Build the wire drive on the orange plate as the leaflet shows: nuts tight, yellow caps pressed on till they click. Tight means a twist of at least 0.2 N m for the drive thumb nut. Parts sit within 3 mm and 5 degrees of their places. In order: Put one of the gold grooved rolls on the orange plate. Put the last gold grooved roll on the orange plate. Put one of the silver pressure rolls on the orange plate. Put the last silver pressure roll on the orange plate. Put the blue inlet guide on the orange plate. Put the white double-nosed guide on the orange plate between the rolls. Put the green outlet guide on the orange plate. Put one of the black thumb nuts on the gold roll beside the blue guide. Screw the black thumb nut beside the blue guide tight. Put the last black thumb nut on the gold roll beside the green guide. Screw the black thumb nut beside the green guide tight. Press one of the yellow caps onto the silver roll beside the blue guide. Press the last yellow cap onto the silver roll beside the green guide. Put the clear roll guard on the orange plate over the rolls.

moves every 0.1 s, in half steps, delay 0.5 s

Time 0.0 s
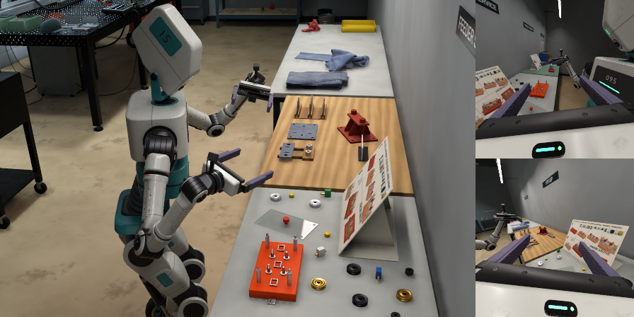C525 R509682633565507576572528436128e424737603 L507673738489507401403477509128e465724817

hold
B500500502
B500500507
B500500514
B500500521
R501500502 B500500527
B500500533
B500500540
L500500503 B500500546
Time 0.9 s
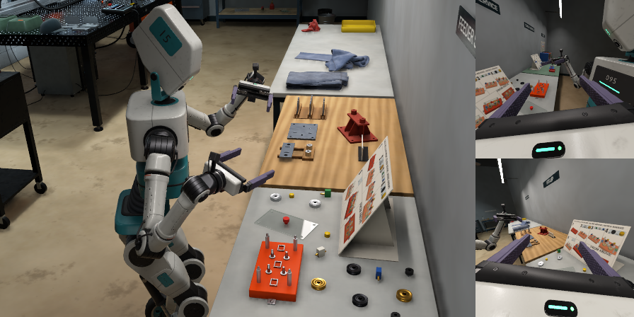C525 R510682635563507577573528438128e427737603 L506673740492507401403477507128e463724819

B500500552
B500500557
B500500561
R501500502 B500500565
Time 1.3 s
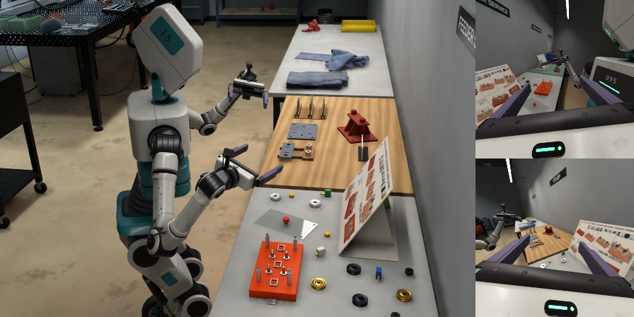C525 R518682645555507583579528446128e438737605 L503673750502507400403477497128e452724823

B500500569
B500500573
B500500576
B500500578
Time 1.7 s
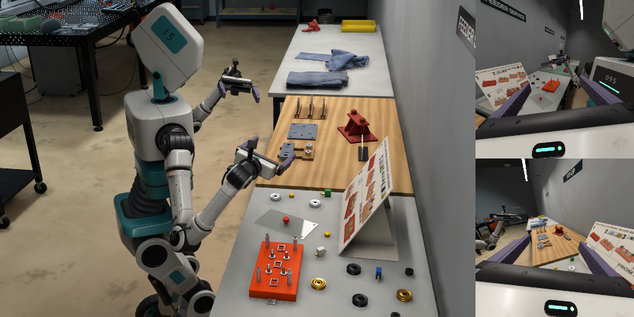C525 R528682665539507592588528461128e456737612 L495673766519507402405477480128e432724829

B500500580
B500500581
B500500582
R500500500500500500500 B500500582
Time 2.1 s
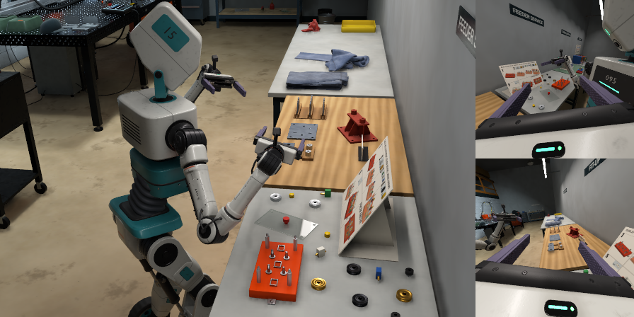C525 R536682693517507598594528481128e478737624 L482673783541507409412477459128e405724831

B500500581
B500500580
B500500578
B500500576
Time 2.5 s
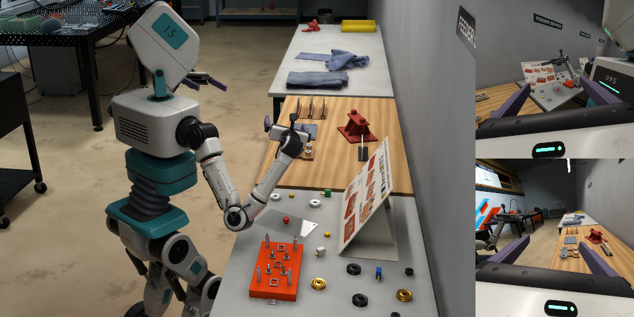C525 R537682725492507599596528506128e499737644 L462673799562507422425477438128e376724826

B500500574
R499500498 B500500570
B500500566
B500500562
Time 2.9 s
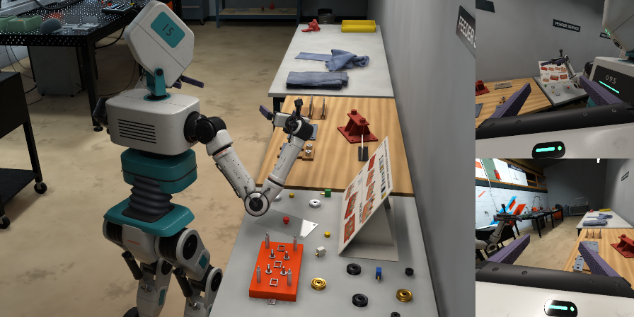C525 R531682757467507594591528530128e513737668 L439673809580507440443477421128e349724813

B500500557
R502500499 B500500552
B500500547
B500500541
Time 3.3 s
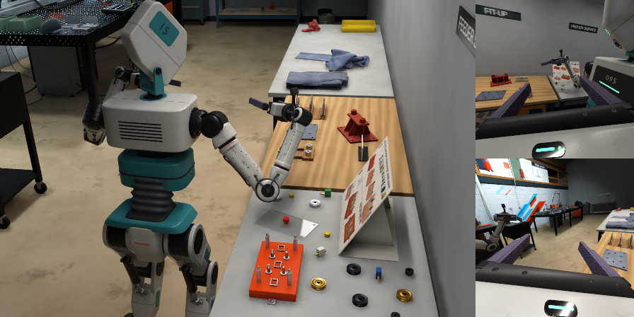C525 R516682784446507584582528551128e521737692 L415673813592507461464477410128e329724797

B500500534
L502500499 B500500528
R502500499 B500500522
B500500515
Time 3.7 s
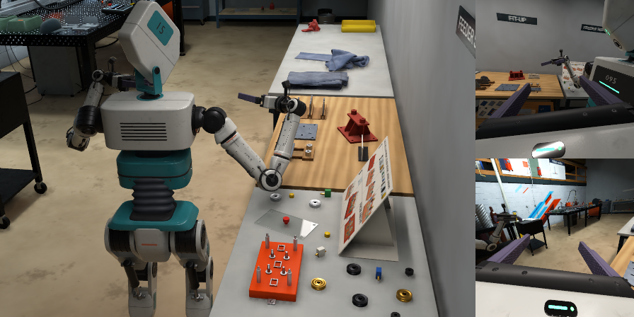C525 R504682800433507574573528563128e523737710 L399673812597507476478477405128e316724783

R502500499 L503500500 B500500508
B498500502
B490500500
B478500500
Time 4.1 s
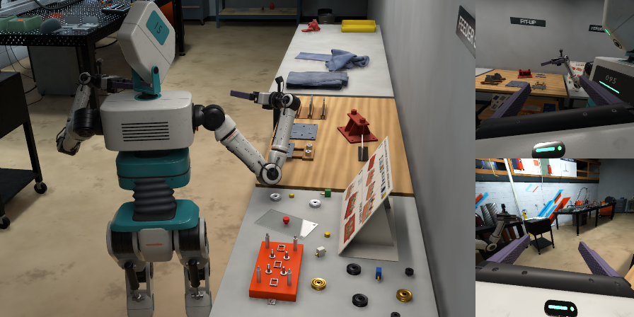C525 R497682807428507569568528568128e523737720 L392673811598507484486477404128e310724774

L499498496 B465500500
B455500500
B447500500
B442500500
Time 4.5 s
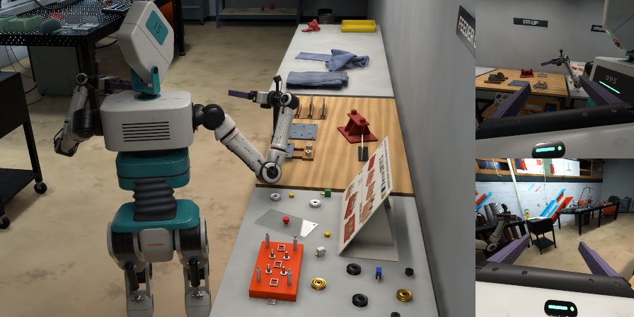C525 R496682806427507568567528569128e523737720 L391673810599507485487477404128e310724771

B439500499
B438500499
B439500500
B444500500
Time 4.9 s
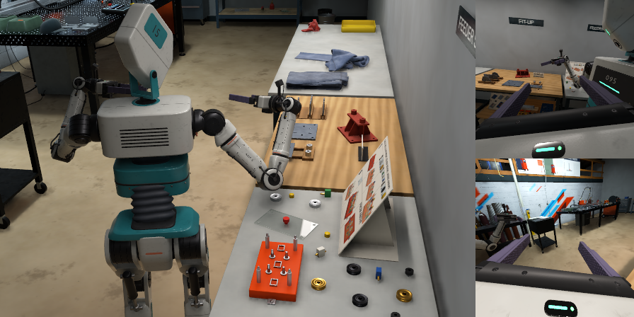C525 R498682787427507568567528569128e524737701 L392673790599507485487477404128e311724752

B451500500
B459500500
B469500500
B481500500
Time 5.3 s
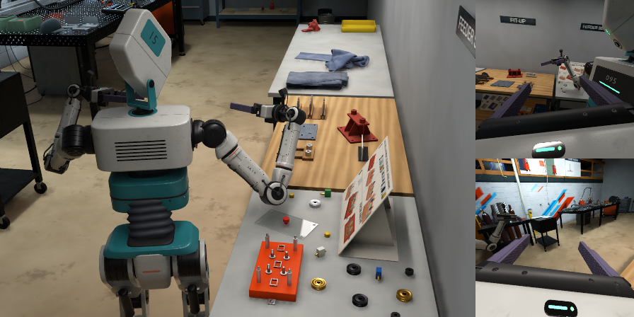C525 R499682759427507568567528569128e525737673 L394673762599507485487477404128e313724724

hold
B499500500
hold
B498500500
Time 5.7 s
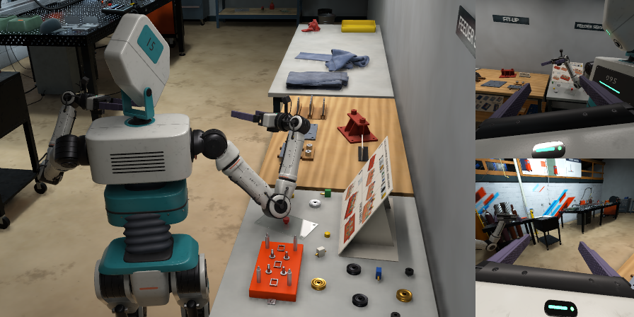C525 R501682740427507568567527569128e526737654 L395672743599507485487477403128e314724705

B496500500
B495500500
B495500500
B494500500
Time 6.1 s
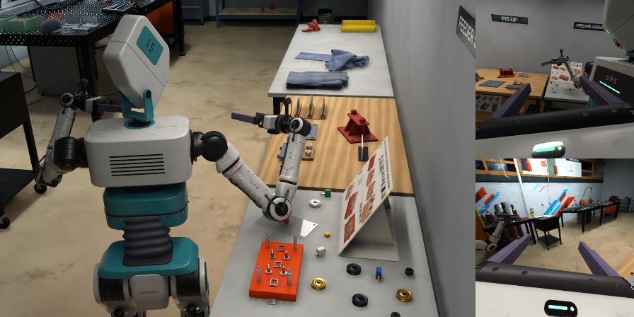C525 R501682739427507568567528569128e527737653 L395673742599507485487477404128e314724704

B493500500
B493500500
B492500500
B491500500
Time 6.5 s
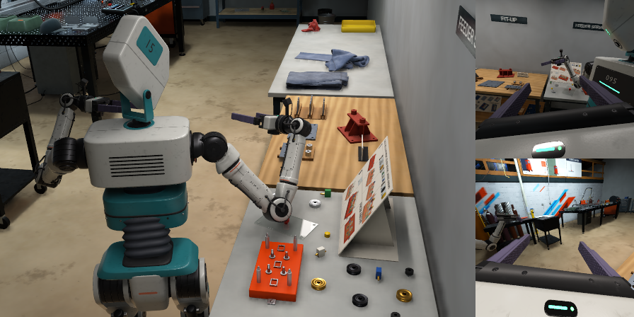C525 R501682737427507568567528569128e527737651 L395673740599507485487477404128e314724702

B491500500
B491500500
B491500500
B490500500
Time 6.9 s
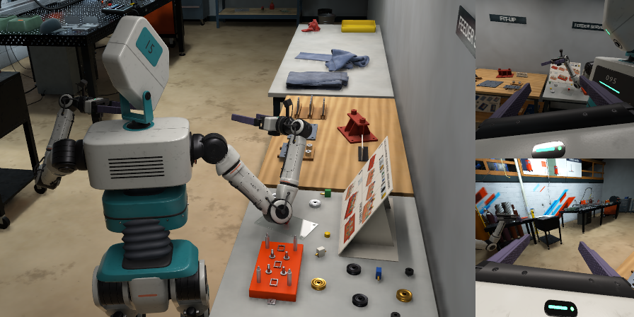C525 R501682733427507568567528569128e527737648 L396673736599507485487477404128e314724699

B490500500
B490500500
B489500500
B489500500
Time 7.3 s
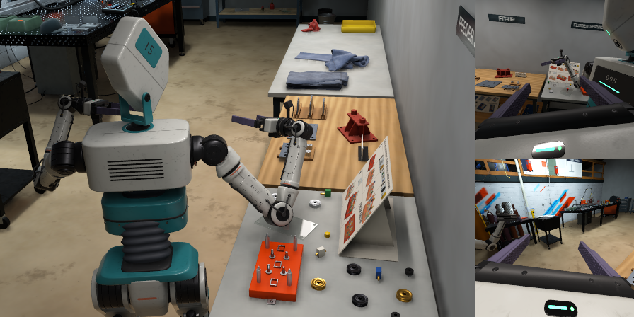C525 R501682729427507568567528569128e527737644 L396673732599507485487477404128e315724695

B490500500
B490500500
B490500500
B490500500
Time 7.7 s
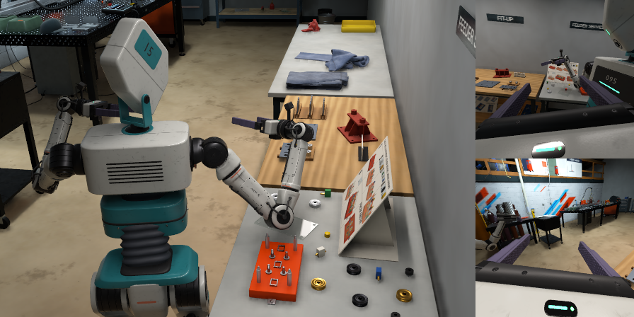C525 R502682725427507568567528569128e527737639 L396673728599507485487477404128e315724690

B491500500
B491500500
B492500500
B493500500
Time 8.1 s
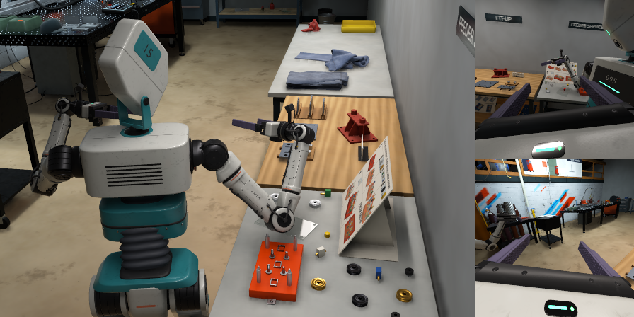C525 R502682720427507568567528569128e528737634 L396673723599507485487477404128e315724685

B493500500
B494500500
B495500500
B495500500
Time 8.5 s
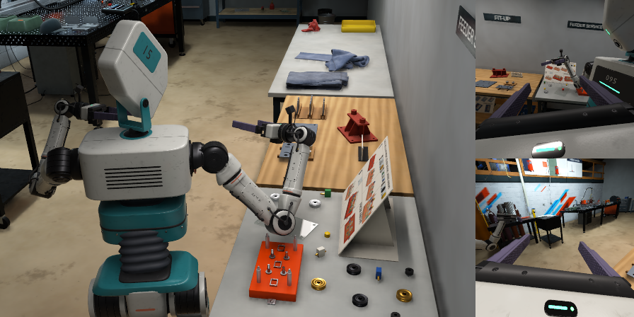C525 R502682716427507568567528569128e528737630 L397673719599507485487477404128e315724681

B496500500
B497500500
hold
B499500500
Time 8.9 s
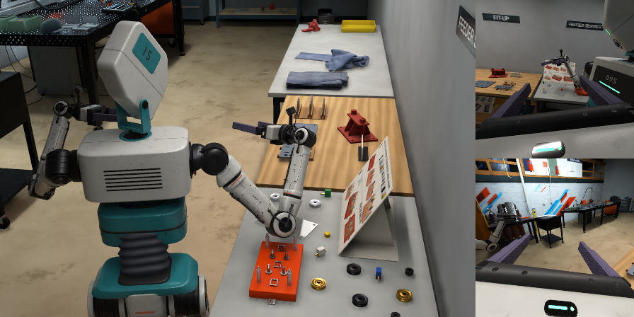C525 R502682713427507568567528569128e528737628 L397673717599507485487477404128e316724679

hold
hold
hold
hold
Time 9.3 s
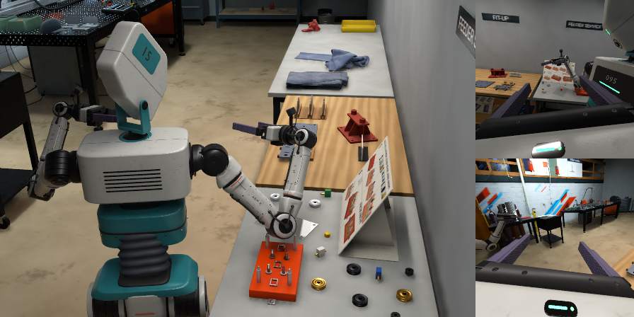C525 R502682712427507568567528569128e528737626 L397673715599507485487477404128e316724677

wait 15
R500492500e500492500 L500492500e500492500
R500476500e500476500 L500476500e500476500
R500460500e501462502 L500460500e500462500
R500452500e504454502 L500452500e500454503
R500450500e507454502 L500450500e499452506
R500456500e503458500 L500456500e500458503
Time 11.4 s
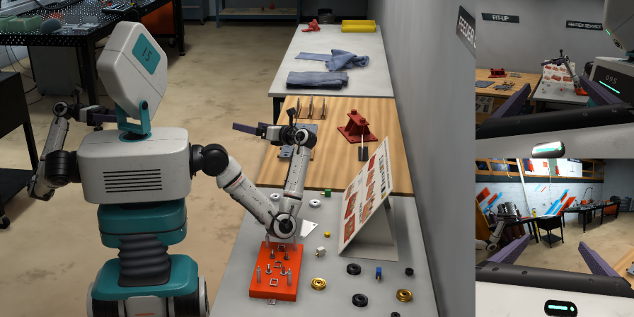C525 R502682712427507568567528569128e528736626 L397673715599507485487477404128e316723677

R500462500e499462498 L500462500e500462500
R500466500e496464498 L500466500e500464497
R500474500e490468497 L500474500e499470493
hold
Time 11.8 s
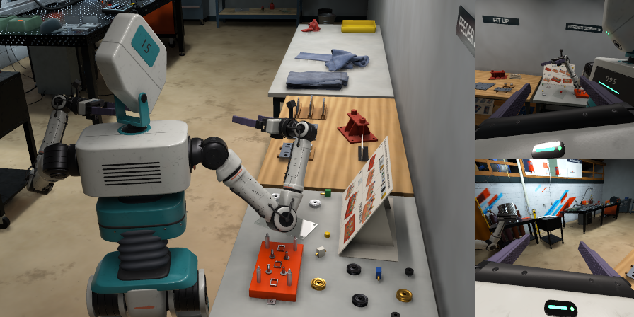C525 R502673712427507568567528569128e529727627 L397663715599507485487477404128e316713678

hold
hold
hold
hold
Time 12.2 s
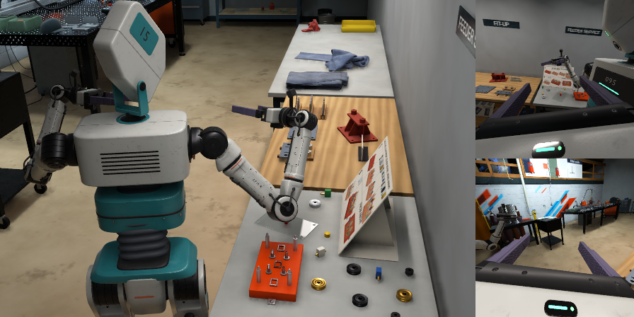C525 R502664712427507568567528569128e528718626 L397654715599507485487477404128e316705677

B499500500
B490500500
B475500500
B460500500
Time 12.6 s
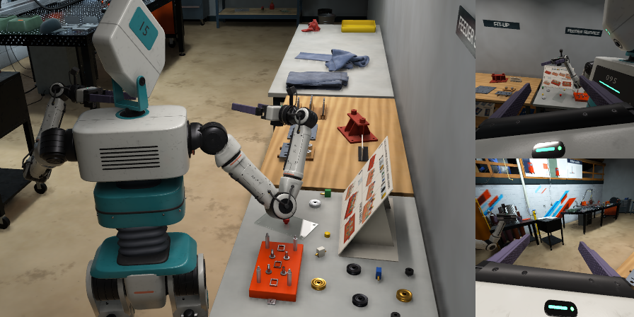C525 R502664712427507568567528569128e528718626 L397654715599507485487477404128e316705677

B451500500
B448500500
B451500500
B460500500
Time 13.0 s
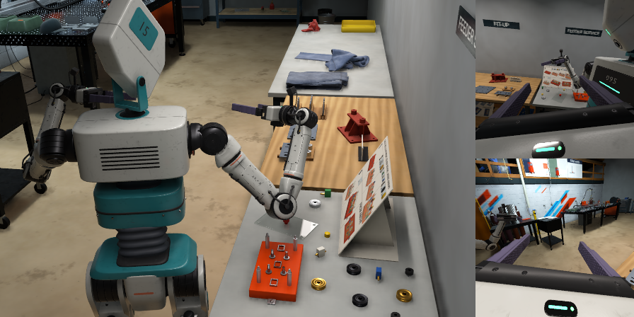C525 R502664708427507568567528569128e529718621 L397654711599507485487477404128e316705672

B474500500
B490500499
B500500496
B502500489
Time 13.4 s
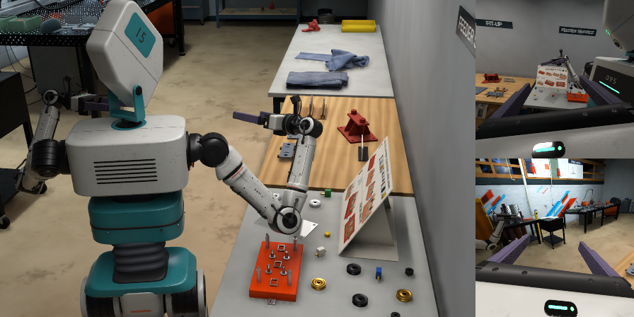C525 R504663684427507568567528569128e530718599 L399654688599507485487477404128e317705650

B501500481
B500500474
R502500499 B500500467
L501500502 B499500459
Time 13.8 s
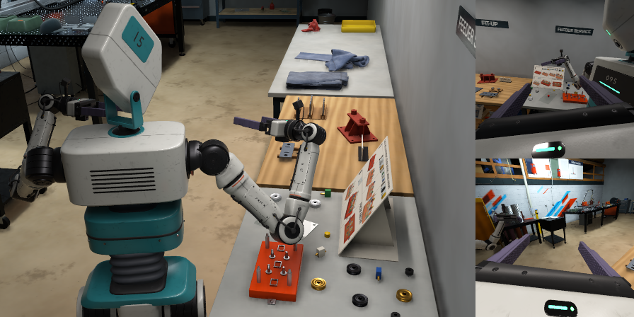C525 R505663677427507568567528569128e530718591 L399654681599507484486477404128e318705643

R502500499 B499500452
B500500447
L502500499 B500500441
R500500500 B500500436
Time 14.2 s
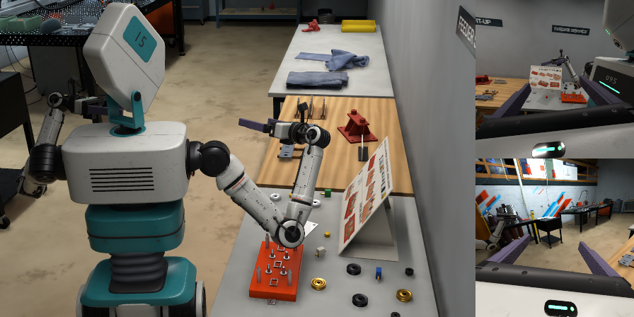C525 R512663671433507574572528563128e530718583 L407654683597507477479477405128e323705652

B500500432
B500500428
B500500424
B500500422
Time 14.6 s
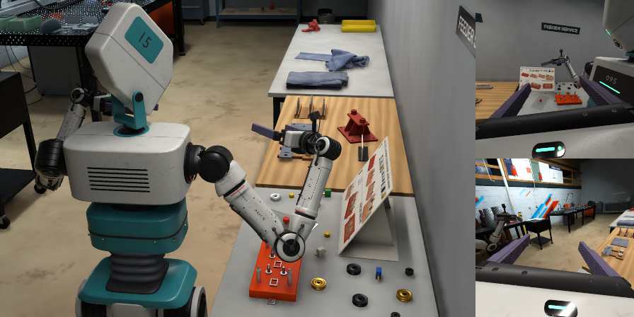C525 R525663654446507584582528550128e529718565 L424654683592507461463477410128e335705666

B500500421
L500500500500500500500 B500500420
R500500500 B500500419
B500500419
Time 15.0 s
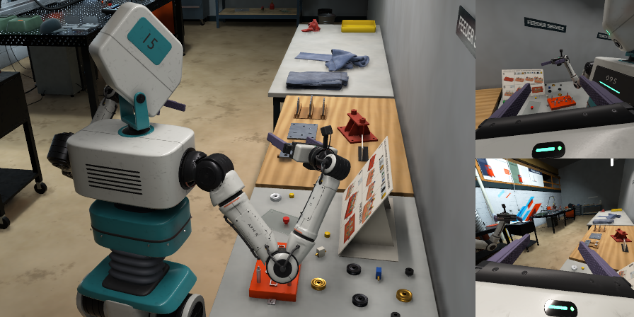C525 R538663628466507594591528531128e522718541 L446654680581507441444477420128e356705683

B500500421
B500500423
B500500426
B500500430
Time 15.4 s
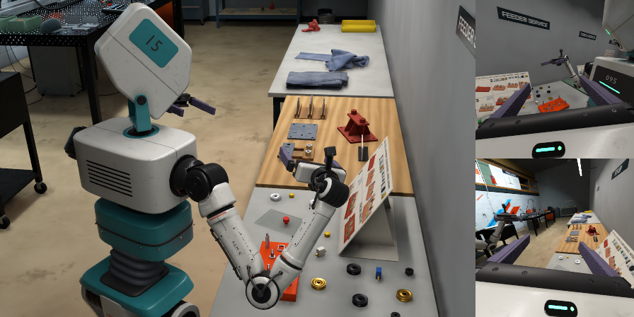C525 R545663597490507599596528507128e507718516 L468654670563507423426477437128e382705695

B500500434
B500500438
B500500443
B500500450
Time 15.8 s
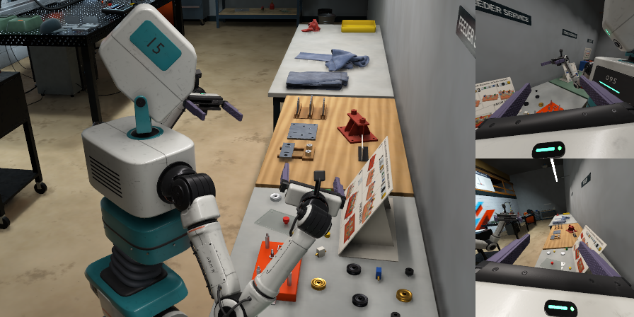C525 R544663566515507599595528484128e488718497 L488654655543507410413477457128e410705701

B500500456
R500500503 B500500463
B500500470
R501500502 B500500477
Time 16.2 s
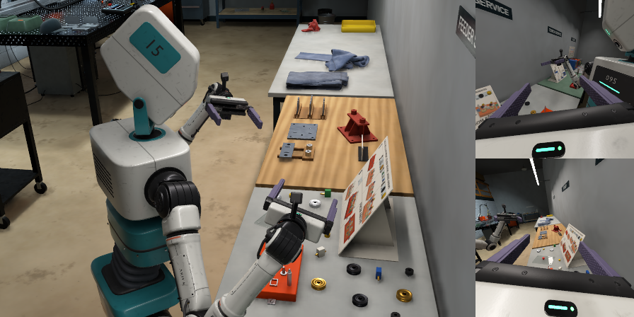C525 R538663540535507593589528464128e470718485 L501654639523507403406477476128e433705700

L500500503 B500500484
R501500502 B500500492
B504500498
B513500501
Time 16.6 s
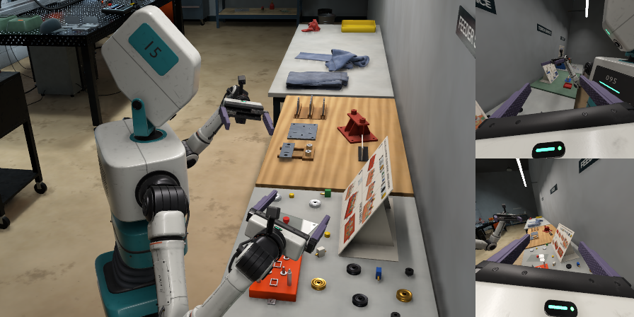C525 R532663528545507589585528455128e458718480 L507654630512507401404477487128e447705698

B520500501
B516500500
L500500500
hold
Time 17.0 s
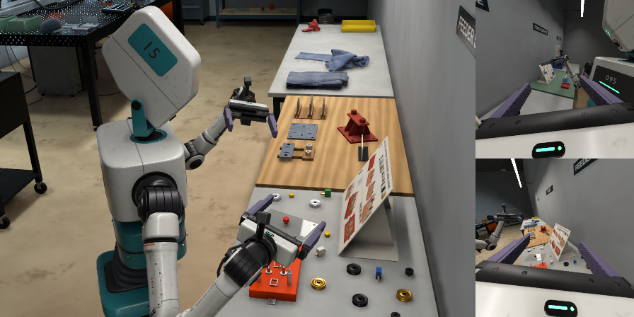C525 R531663525547507588584528453128e455718479 L508654628510507401403477489128e451705697

hold
hold
hold
hold
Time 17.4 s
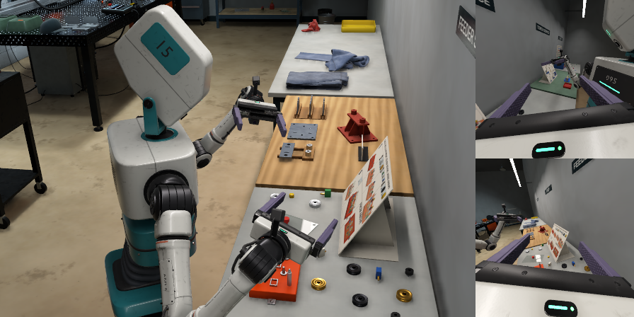C525 R538664528547507588584528453128e462718481 L514654630510507401403477489128e456705699

hold
hold
L510520490506496501460
L519540475511490504460
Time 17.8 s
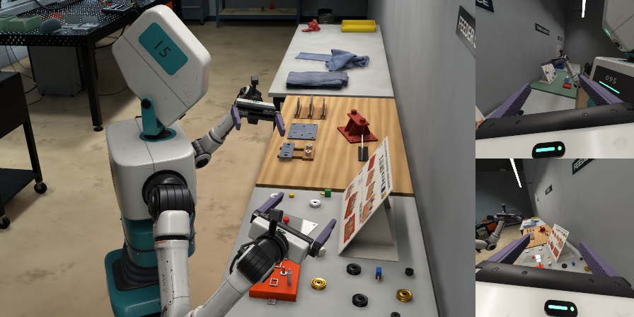C525 R537664527547507588584528453128e461718481 L514654630510507401403477488128e456705699

L527558466516486508460
L532572460521484507500
L535580457523482507500
L538584455523480507460
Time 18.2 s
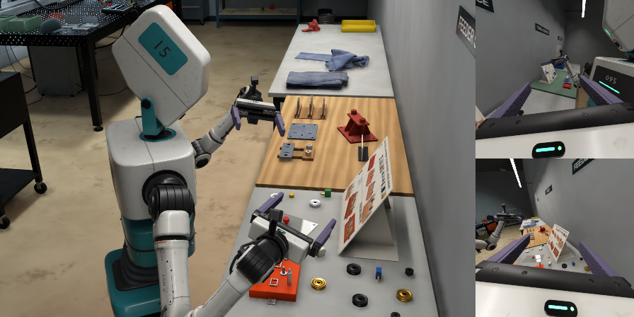C525 R537663527547507588584528453128e461718481 L514656629511509401404477487128e456705699

L539586452525478509475
L537586453525478509500e509508485
L538586455525480509500
L538586455525480509500
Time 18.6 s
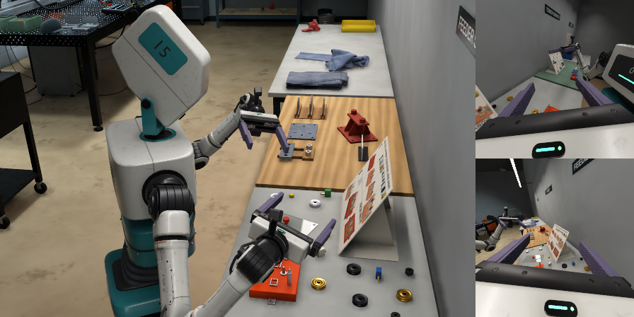C525 R537663527547507588584528453128e461718481 L521671620522524405407475472088e454706699

L537584453525478509500
L535584454525478509500
L537584456525480509500
L538584458525480509500
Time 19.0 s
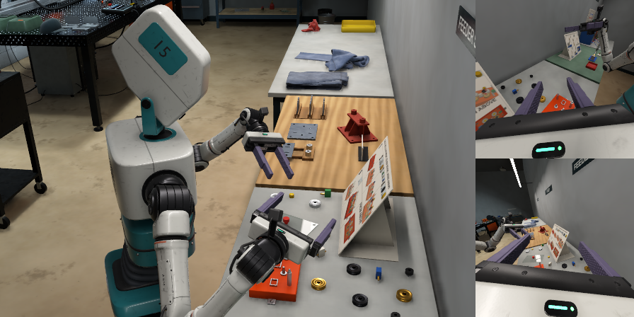C525 R537663527547507588584528453128e461718481 L531693609535545418416476451063e456708696

L537584456525478509500
L535584457525478509500
L535582457526480507500e536508429
L535582457526480507500
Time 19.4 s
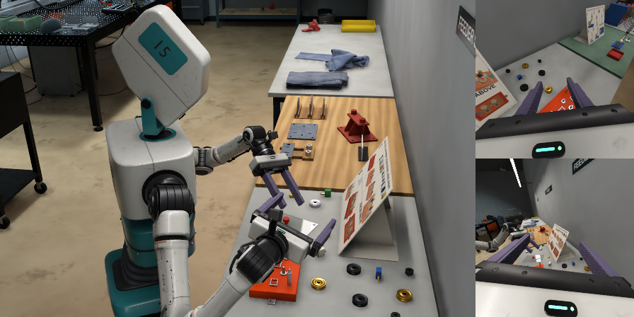C525 R537663527547507588584528453128e461718481 L539712598543561434426481435063e463709689

L532580460523480507500
L528572465521482507500
L520562474514488505500
L512550486510492503500
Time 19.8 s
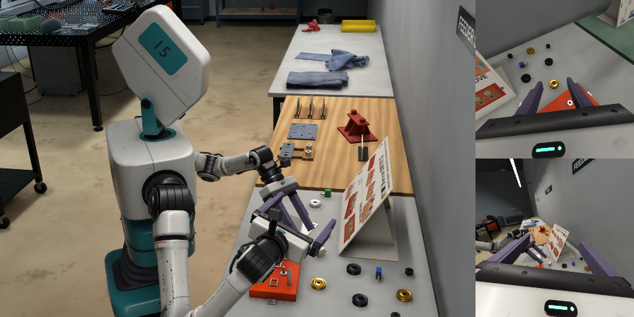C525 R537663527547507588584528453128e461718481 L546728590547574451437490423063e471710675

L503536495
L500522497
hold
hold
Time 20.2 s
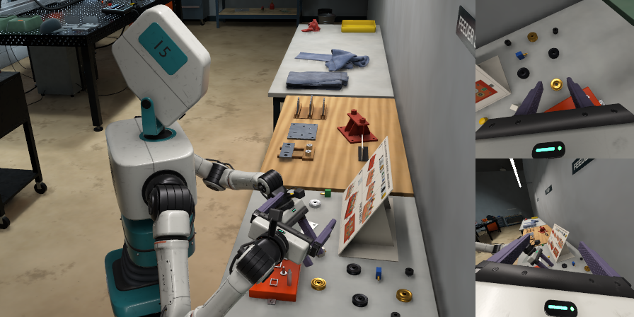C525 R537664527547507588584528453128e461718481 L552744582548582469447499415063e477710661

L500500500
hold
hold
hold
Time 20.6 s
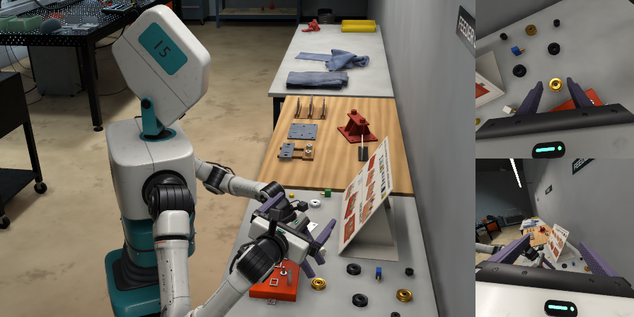C525 R537663527547507588584528453128e461718481 L553750581548583472449500414063e476711659

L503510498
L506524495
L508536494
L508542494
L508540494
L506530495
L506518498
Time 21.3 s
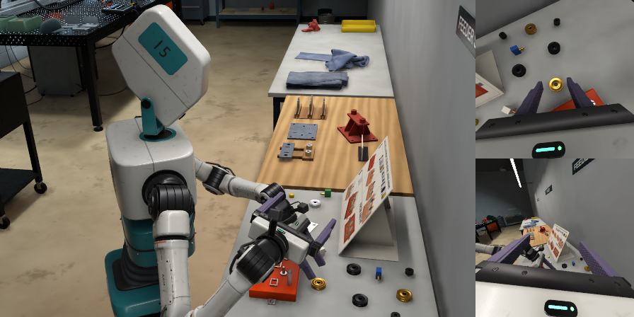C525 R537663527547507588584528453128e461718481 L554753581548583471449500414063e476711658

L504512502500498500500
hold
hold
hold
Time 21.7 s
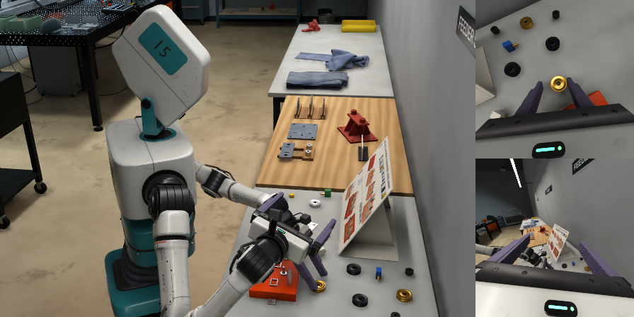C525 R537663527547507588584528453128e461718481 L555760579548583471448500414063e475713656

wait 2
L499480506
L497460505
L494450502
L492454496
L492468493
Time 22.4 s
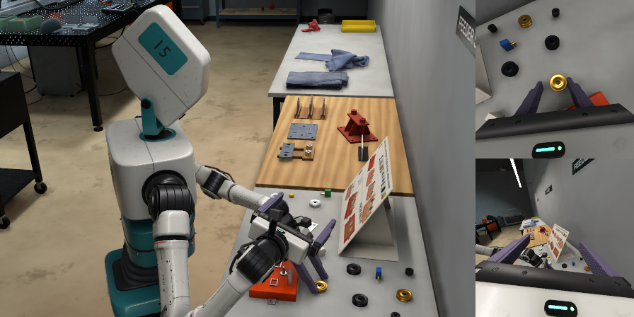C525 R537663527547507588584528453128e461718481 L555761579548583471449500414063e475713656

L494482492
L496492495501500502500
hold
hold
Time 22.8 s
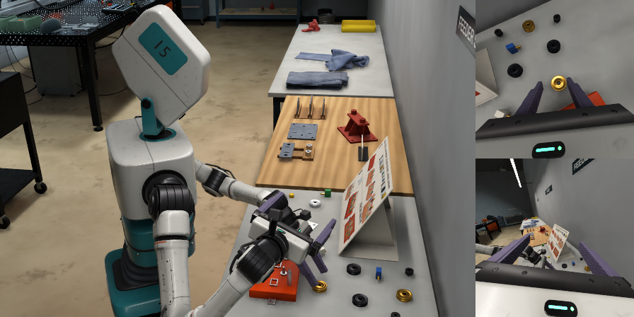C525 R537663527547507588584528453128e461718481 L554753580548583471449500414063e476711657

hold
hold
L502512496
L504526492
